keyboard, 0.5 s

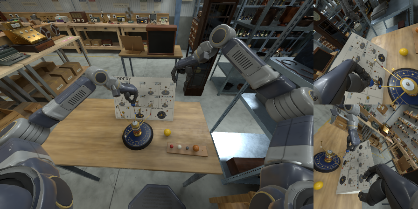R 123 310 463, 0 100 0, -87 0 49, 38, tips 15 20 124, 24 73 125, 6 73 125, -10 40 66, -21 39 60. L -140 431 433, 0 100 1, -80 1 -60, 0, tips 15 -42 124, 24 -49 125, 6 -52 124, -10 -40 64, -21 -39 58. Base. Camera 1483, 0 72 69, 100 0 0

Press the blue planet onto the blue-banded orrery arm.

R> x1 L> f6 w1 thumb -2 11 5 index 1 -3 2 middle 1 -5 3 ring 0 0 -2 little -1 -1 -2
